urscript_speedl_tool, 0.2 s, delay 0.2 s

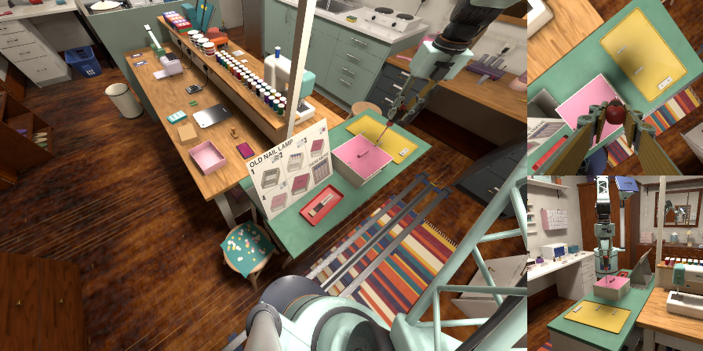R 567 473 627, 0 100 0, 98 0 -19, 31. Base. Camera 1565, 0 84 55, 100 0 0

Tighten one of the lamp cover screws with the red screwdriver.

speedl(in_tool([-0.007, -0.009, -0.008, 0.00, 0.01, -1.55]), a=5)
rq_move(255)
set_base([0.000, 0.000, 0.00])
